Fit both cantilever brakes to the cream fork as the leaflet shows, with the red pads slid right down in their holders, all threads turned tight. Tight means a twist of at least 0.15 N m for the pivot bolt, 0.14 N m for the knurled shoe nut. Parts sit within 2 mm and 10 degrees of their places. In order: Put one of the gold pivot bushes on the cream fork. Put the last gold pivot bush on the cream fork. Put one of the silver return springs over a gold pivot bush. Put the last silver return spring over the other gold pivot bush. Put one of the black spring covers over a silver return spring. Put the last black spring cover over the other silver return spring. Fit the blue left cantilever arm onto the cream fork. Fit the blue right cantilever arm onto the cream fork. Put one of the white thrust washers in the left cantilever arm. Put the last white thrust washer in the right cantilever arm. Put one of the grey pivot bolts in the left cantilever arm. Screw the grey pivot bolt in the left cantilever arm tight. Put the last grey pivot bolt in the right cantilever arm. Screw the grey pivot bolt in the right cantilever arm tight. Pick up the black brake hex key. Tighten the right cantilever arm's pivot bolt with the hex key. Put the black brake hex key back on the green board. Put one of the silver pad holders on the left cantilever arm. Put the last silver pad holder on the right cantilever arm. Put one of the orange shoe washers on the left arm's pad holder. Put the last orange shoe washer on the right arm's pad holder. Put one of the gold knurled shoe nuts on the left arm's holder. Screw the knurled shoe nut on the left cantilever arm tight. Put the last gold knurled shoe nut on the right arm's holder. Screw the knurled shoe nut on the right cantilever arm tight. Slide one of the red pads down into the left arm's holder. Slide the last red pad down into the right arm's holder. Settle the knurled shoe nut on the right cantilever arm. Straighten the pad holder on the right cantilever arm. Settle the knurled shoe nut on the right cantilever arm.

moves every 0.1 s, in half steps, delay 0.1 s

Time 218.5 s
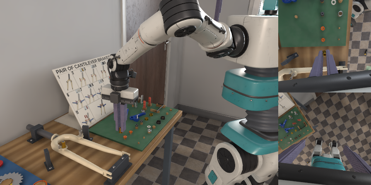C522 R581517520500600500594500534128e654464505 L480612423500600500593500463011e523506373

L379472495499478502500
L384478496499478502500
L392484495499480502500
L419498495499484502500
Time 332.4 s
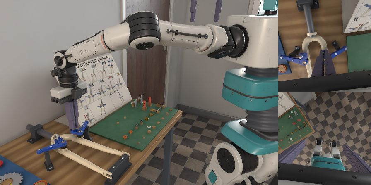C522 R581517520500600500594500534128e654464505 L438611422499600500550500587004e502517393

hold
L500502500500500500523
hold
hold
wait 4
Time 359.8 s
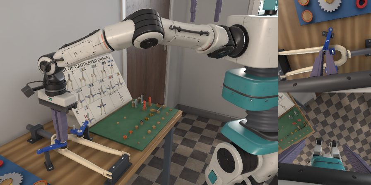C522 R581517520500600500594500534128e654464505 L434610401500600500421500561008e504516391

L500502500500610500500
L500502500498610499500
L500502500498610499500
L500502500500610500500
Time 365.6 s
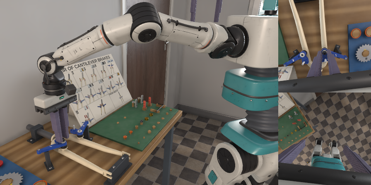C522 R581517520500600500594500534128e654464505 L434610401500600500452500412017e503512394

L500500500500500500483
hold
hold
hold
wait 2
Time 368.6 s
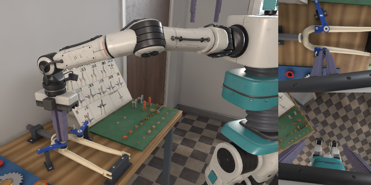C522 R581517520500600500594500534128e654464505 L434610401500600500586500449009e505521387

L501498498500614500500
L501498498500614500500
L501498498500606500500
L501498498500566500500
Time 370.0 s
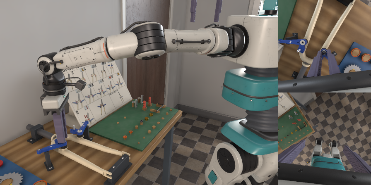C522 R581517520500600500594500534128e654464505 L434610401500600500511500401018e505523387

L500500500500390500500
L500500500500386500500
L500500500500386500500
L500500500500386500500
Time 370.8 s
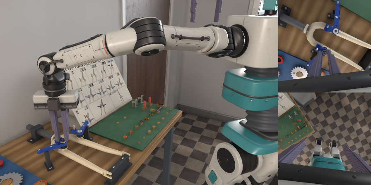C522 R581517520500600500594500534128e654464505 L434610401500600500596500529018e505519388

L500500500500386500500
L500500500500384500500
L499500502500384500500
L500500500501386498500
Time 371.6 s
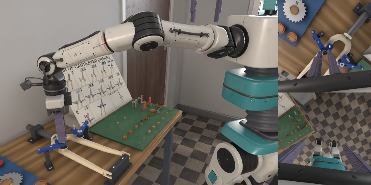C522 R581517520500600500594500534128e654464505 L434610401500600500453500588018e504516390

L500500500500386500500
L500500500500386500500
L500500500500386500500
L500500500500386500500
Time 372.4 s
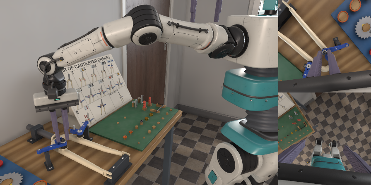C522 R581517520500600500594500534128e654464505 L434610401501600500422500438018e503513394

L500498500499434502500
L500498500499478502500
L500500500
hold
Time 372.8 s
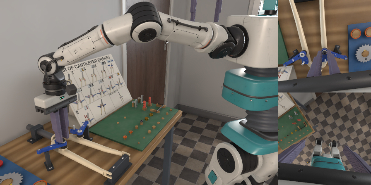C522 R581517520500600500594500534128e654464505 L434610401500600500453500412018e503512394

L500502500501500498482
hold
hold
hold
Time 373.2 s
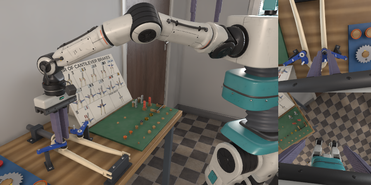C522 R581517520500600500594500534128e654464505 L434610401500600500453500412018e503512394

hold
hold
L500500500500508500500
L500500500500550500500
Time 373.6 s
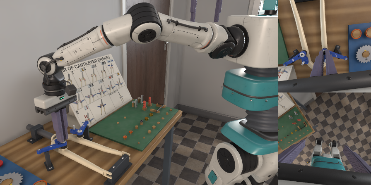C522 R581517520500600500594500534128e654464505 L434610401501600500453500412008e503512394

L500500500500592500500
L500500500500610500500
L500498500502614501500
L500498500502614501500
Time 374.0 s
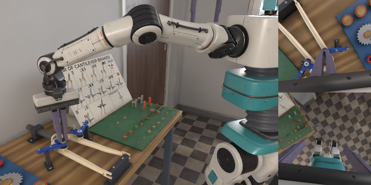C522 R581517520500600500594500534128e654464505 L434610401500600500407500463008e503514392

L500498500500614500500
L500498500500616500500
L500498500500616500500
L500498500500614500500
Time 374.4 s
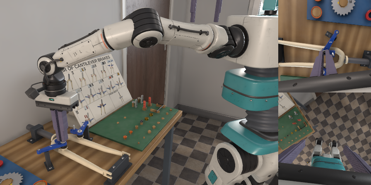C522 R581517520500600500594500534128e654464505 L434610401500600500407500538008e504515391

L501498498500614500500
L501498498500614500500
L501498498500614500500
L501498498500614500500
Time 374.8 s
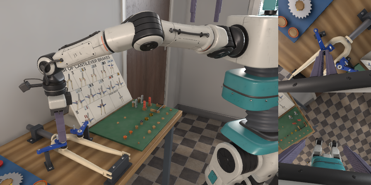C522 R581517520500600500594500534128e654464505 L434610401500600500470500595008e504517390

L501498498500614500500
L501498498500614500500
L501498498499614502500
L501498498499616502500
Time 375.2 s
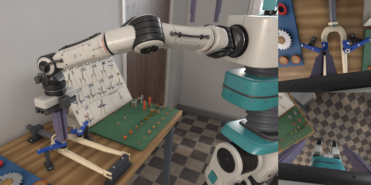C522 R581517520500600500594500534128e654464505 L434610401500600500554500584008e505519389

L501498498500616500500
L501498498500614500500
L501498498500614500500
L501498498499614502500
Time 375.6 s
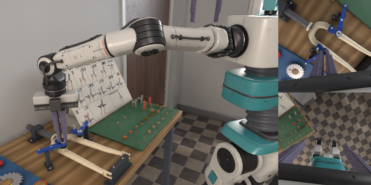C522 R581517520500600500594500534128e654464505 L434610401500600501600500501008e505521388

L501498498499614502500
L501498498500614500500
L501498498498614499500
L501498498499614502500
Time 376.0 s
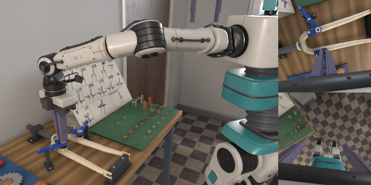C522 R581517520500600500594500534128e654464505 L434610401500600501573500431008e505522387

L500498497500608500500
L500498497500566500500
L500498500500522500500
hold
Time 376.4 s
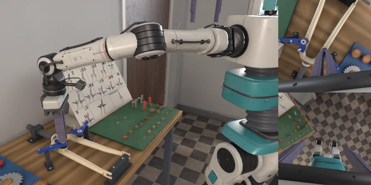C522 R581517520500600500594500534128e654464505 L434610401500600500508500400008e505523387

hold
L501498498500500500510
hold
hold
hold
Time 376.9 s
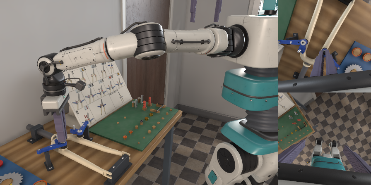C522 R581517520500600500594500534128e654464505 L434610401500600500507500400017e506523387

L499498502
hold
L499500502500492500500
L500500500500450500500
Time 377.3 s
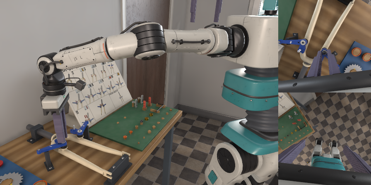C522 R581517520500600500594500534128e654464505 L434610401500600500508500400018e505523387

L500500500500408500500
L500500500500390500500
L500500500500386500500
L500500500500386500500
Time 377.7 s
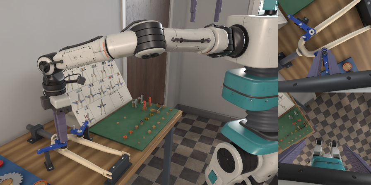C522 R581517520500600500594500534128e654464505 L434610401500600500577500436018e505522387

L500502500498386499500
L500502500500386500500
L500500500500386500500
L500498500500384500500
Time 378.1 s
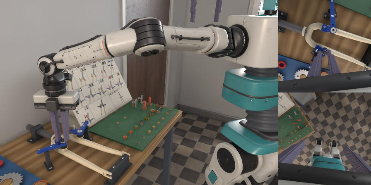C522 R581517520500600500594500534128e654464505 L434610401500600500600500507018e505520388

L500500503500384500500
L500500500500386500500
L500500500500386500500
L500500500500386500500
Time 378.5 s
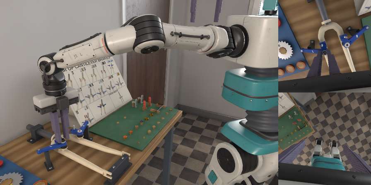C522 R581517520500600500594500534128e654464505 L434610401500600500548500588018e505518389

L500500500500386500500
L500500500500386500500
L500500500500386500500
L500500500502386501500
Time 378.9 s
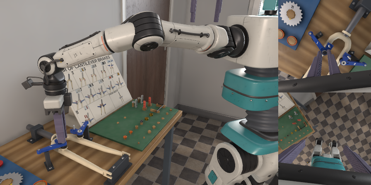C522 R581517520500600500594500534128e654464505 L434610401500600499474501597018e504517390

L500500500502386501500
L501500498500386500500
L500502500500386500500
L500502503500386500500
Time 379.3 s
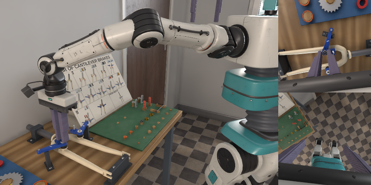C522 R581517520500600500594500534128e654464505 L434610401500600499409500542018e504515391

L500500500500386500500e499500502
L500500500500384500500
L500500500502384501500
L500500500500386500500
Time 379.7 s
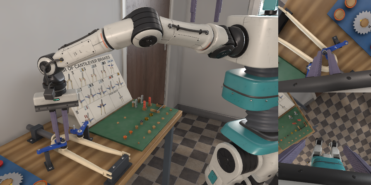C522 R581517520500600500594500534128e654464505 L434610401500600500410500456018e503515392

L501498498500394500500
L500500500500434500500
hold
hold
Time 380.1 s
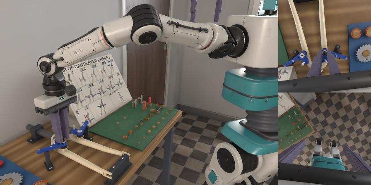C522 R581517520500600500594500534128e654464505 L434610401500600500452500412018e503513393

hold
L500500500500500500482
hold
hold
hold
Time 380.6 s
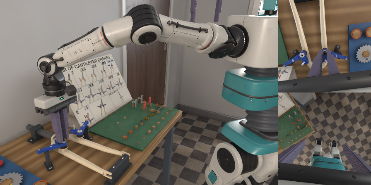C522 R581517520500600500594500534128e654464505 L434610401500600500452500412009e503513393

hold
hold
L500500500500526500500
L500500500500574500500
L500500500500604500500
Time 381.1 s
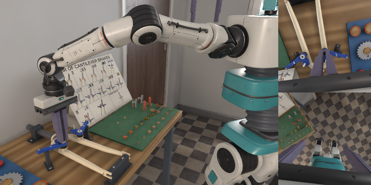C522 R581517520500600500594500534128e654464505 L434610401500600500439500421009e503513393

L500500500500612500500
L500500500500614500500
L500500500500614500500
L500500500500614500500
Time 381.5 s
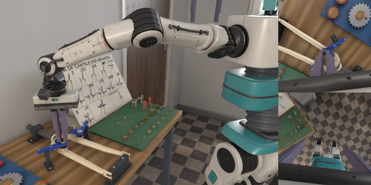C522 R581517520500600500594500534128e654464505 L434610401500600500400500495009e503515392

L500500500500616500500
L500500500500616500500
L500500500501614498500
L501500498500614500500
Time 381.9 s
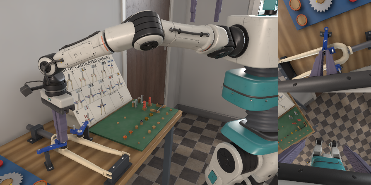C522 R581517520500600500594500534128e654464505 L434610401500600500441500581009e504517390

L501500498500614500500
L501500498500614500500
L501500498498614499500
L501500498498614499500
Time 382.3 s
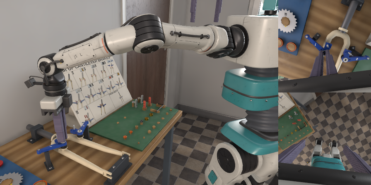C522 R581517520500600500594500534128e654464505 L434610401500600500514500599009e504519389

L501500498500614500500
L501500498500614500500
L501500498500616500500
L501500498500616500500
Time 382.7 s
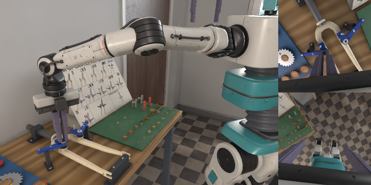C522 R581517520500600500594500534128e654464505 L434610401500600500585500553009e505520388

L501500498500614500500
L501500498499614502500
L501498498499614502500
L501498498500614500500
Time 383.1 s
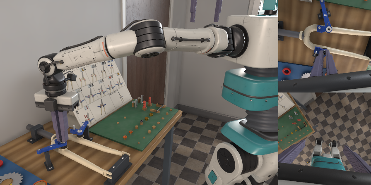C522 R581517520500600500594500534128e654464505 L434610401500600500591500458009e505522387

L501498498500614500500
L501498498500614500500
L501498498500614500500
L501498498500588500500
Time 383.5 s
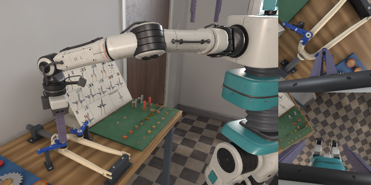C522 R581517520500600500594500534128e654464505 L434610401500600500536500407009e505523387

L500498500500542500500
hold
hold
L501498498500500500510
L501498498500500500509
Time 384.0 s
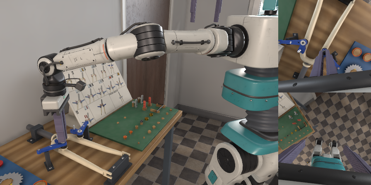C522 R581517520500600500594500534128e654464505 L434610401500600500507500400009e505523387

hold
hold
L499500502500492500500
L499502502500452500500
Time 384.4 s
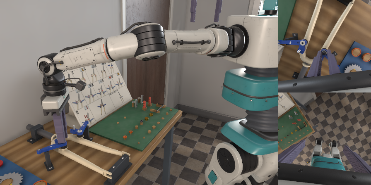C522 R581517520500600500594500534128e654464505 L434610401500600500510500400018e506523387

L499500502500408500500
L499500502500390500500
L500500500500386500500
L500500500500384500500
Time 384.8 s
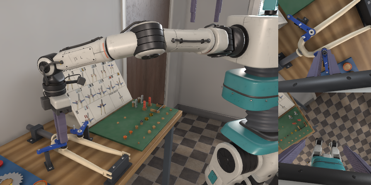C522 R581517520500600500594500534128e654464505 L434610401500600500577500436018e505522387

L500500500500386500500
L500500500500386500500
L500500500500386500500
L500500500500386500500
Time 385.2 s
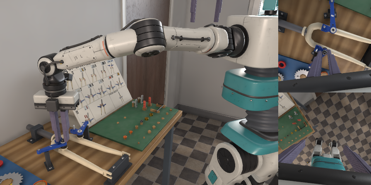C522 R581517520500600500594500534128e654464505 L434610401500600500600500507018e505521387

L500500500500386500500
L502500501501386498500
L500500500501386498500
L500500500500386500500
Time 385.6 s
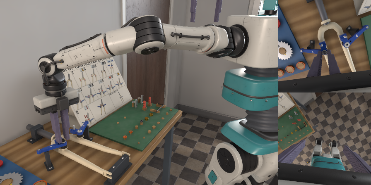C522 R581517520500600500594500534128e654464505 L434610401500600500549500587018e505519389

L500500500500386500500
L500500500500384500500
L500500500500384500500
L500500500500386500500
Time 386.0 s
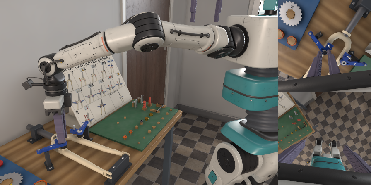C522 R581517520500600500594500534128e654464505 L434610401500600500474500597018e504517390

L500500500500386500500
L500500500500386500500
L500500500500386500500
L500500500500386500500
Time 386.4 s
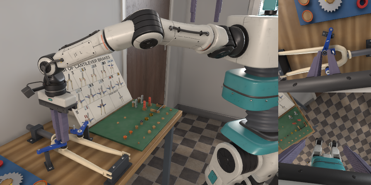C522 R581517520500600500594500534128e654464505 L434610401500600499409500542018e504516391

L500500500502386501500
L500500500502386501500
L500500500500386500500
L500500500500386500500
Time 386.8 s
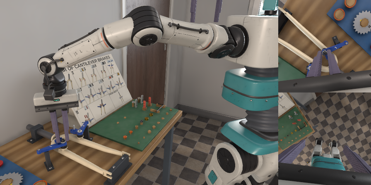C522 R581517520500600500594500534128e654464505 L434610401500600500415500448018e503514393

L500500500500394500500
L500498500500434500500
L500500500500478500500
hold
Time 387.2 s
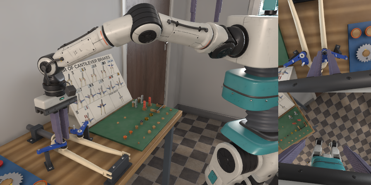C522 R581517520500600500594500534128e654464505 L434610401500600500452500412018e503513394

L500500500500500500500
hold
L500500500500500500482
hold
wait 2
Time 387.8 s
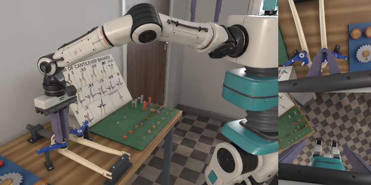C522 R581517520500600500594500534128e654464505 L434610401500600500452500412008e503513394

L500500500500508500500
L500500500500548500500
L500500500500592500500
L500500500500612500500
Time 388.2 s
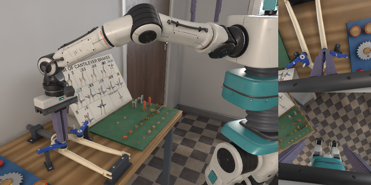C522 R581517520500600500594500534128e654464505 L434610401500600500431500428008e503513393

L500500500500614500500
L500500500500614500500
L500500500500614500500
L500500500500614500500
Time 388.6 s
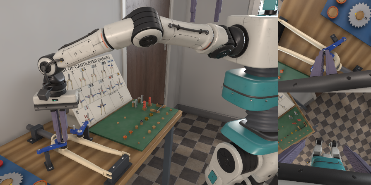C522 R581517520500600500594500534128e654464505 L434610401500600500400500496008e503515392

L500500500500614500500
L501500498500614500500
L501500498500614500500
L501500498500614500500
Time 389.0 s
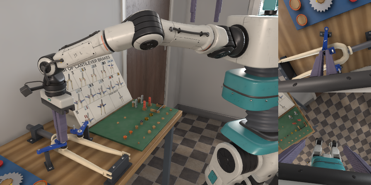C522 R581517520500600500594500534128e654464505 L434610401500600500433500574008e504517390

L501500498498614499500
L501500498498614499500
L501500498500614500500
L501500498500614500500
